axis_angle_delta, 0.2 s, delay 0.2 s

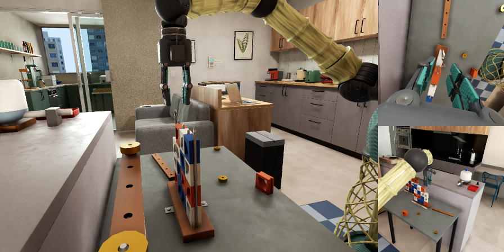R 846 -391 285, 0 0 -100, -94 35 0, 38. Base. Camera 1145 106 350, -55 -80 -24, -82 57 -3

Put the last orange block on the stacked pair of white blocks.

position: -4.6 3.3 -1.7; rotation: -0.04 0.14 0.99 2.4
base: 0.0 0.0 0.0
